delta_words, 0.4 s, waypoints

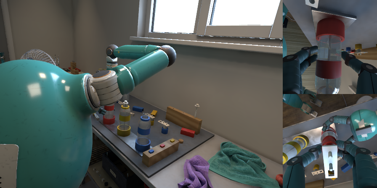R -156 305 921, -5 100 2, -46 -4 89, 26, tips 0 -24 145, 12 21 146, -12 18 146. L -164 415 926, 65 54 -54, 64 1 77, 52, tips 0 34 145, 12 -34 147, -12 -36 146. Base. Camera 510, 2 31 95, 100 -8 0

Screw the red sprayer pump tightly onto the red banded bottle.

R down 2 near 2 cw 55 close 15t500534483i500469484m500474488 L right 0 close 16t500490498i500509498m500508499 B500500500
